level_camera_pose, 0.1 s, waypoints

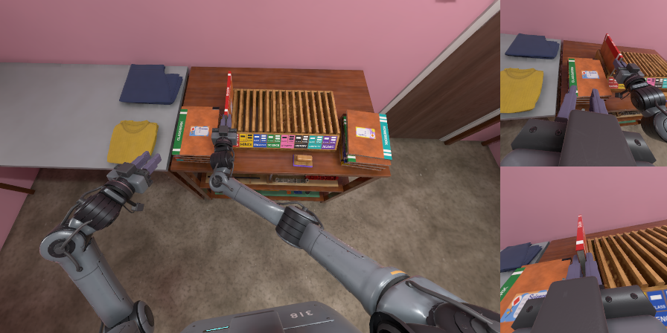R -97 633 462, 3 14 99, 100 0 -3, 12. L -317 534 238, 22 44 87, 97 0 -24, 28. Base. Camera 789, 0 93 36, 100 0 0
R476658365503514599600500497012 L421633310522544587597500476028 B500500500

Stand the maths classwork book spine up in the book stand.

R476658365503514599600500497028 L421634309
